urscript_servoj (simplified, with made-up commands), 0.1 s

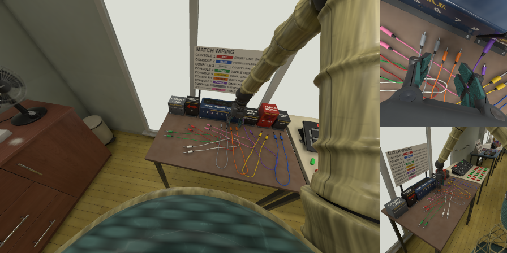R joints 132 4 0 104 -7 -28 7, 734 -255 77, -1 -1 -100, -7 -100 1, 64. Torso joints 630. Base. Camera 129 4 697, 67 4 -74, 6 -100 0
servoj([2.3016, 0.0744, 0.0018, 1.8168, -0.1211, -0.4970, 0.1239])
rq_move(108)
set_torso([0.630])
set_base([0.000, 0.000, 0.0000])

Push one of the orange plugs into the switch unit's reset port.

servoj([2.2843, 0.0747, 0.0015, 1.8133, -0.1213, -0.4841, 0.1236])
rq_move(200)
set_base([0.000, 0.000, 0.0001])
